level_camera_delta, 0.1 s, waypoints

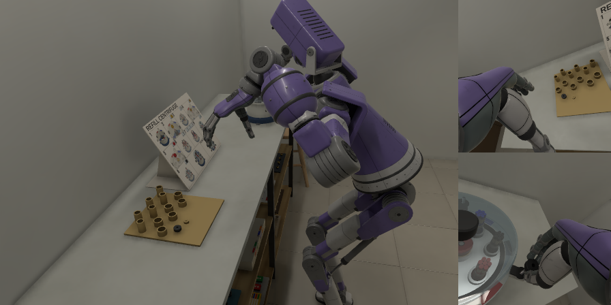R 221 555 1944, 0 100 0, -57 0 82, 18, tips 15 29 124, 24 61 126, 6 62 126, -10 43 56. L -26 391 865, 0 100 0, 99 0 11, 96, tips 15 12 123, 21 -106 124, 4 -106 125, -13 -107 122. Base. Camera 731, -3 45 89, 100 7 0

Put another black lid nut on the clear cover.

R499508501501500500485t503517495i498489496m500495498r500500500 L500500500500501500500 B499499500
